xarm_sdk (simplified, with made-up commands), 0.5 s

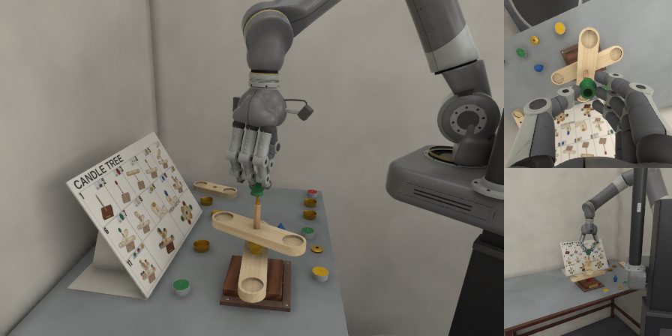R 312 433 279, -1 4 -100, -28 96 5, 24, tips 0 -25 176, 30 19 178, 0 22 178, -30 20 178. Base. Camera -168 933 544, 66 -66 -34, -70 -71 3
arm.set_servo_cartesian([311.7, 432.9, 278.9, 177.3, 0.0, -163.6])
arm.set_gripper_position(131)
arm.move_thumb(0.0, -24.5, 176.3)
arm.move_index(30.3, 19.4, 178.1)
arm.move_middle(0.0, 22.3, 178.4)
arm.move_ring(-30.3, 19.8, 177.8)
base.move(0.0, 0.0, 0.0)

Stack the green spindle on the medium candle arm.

arm.set_servo_cartesian([311.1, 431.7, 253.3, 179.1, -0.3, -163.6])
arm.set_gripper_position(47)
arm.move_thumb(0.0, -22.2, 175.5)
arm.move_index(30.3, 19.5, 178.1)
arm.move_middle(0.0, 18.7, 177.4)
arm.move_ring(-30.3, 19.9, 177.8)
base.move(0.3, 0.0, 0.0)
